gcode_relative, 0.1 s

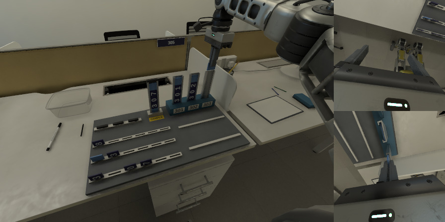R 588 -377 233, 0 0 -100, 100 0 0, 3. L 280 320 303, 0 0 -100, 0 -100 0, 110. Base. Head -18 42. Camera 119 -26 461, 71 -23 -67, -31 -95 0

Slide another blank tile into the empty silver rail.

T1 G91 G1 X-0.3 Y-0.8 Z-2.3 A0.0 B0.0 C0.0 S0.0
